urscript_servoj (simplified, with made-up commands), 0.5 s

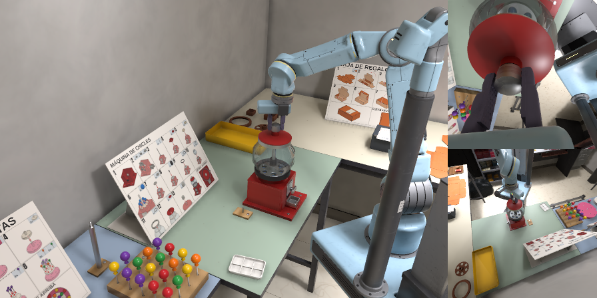R joints 16 17 56 107 -38 76 -132, 427 207 302, 1 -1 -100, -38 -92 0, 28. Torso joints 509. Base. Camera -616 843 918, 80 -33 -50, -38 -92 0
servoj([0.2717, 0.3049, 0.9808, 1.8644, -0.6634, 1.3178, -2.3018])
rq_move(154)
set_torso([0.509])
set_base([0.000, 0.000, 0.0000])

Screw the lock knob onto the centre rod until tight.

servoj([0.0948, 0.2529, 0.7765, 1.8671, -0.5692, 1.2965, -1.3480])
rq_move(255)
set_base([0.000, 0.000, 0.0001])
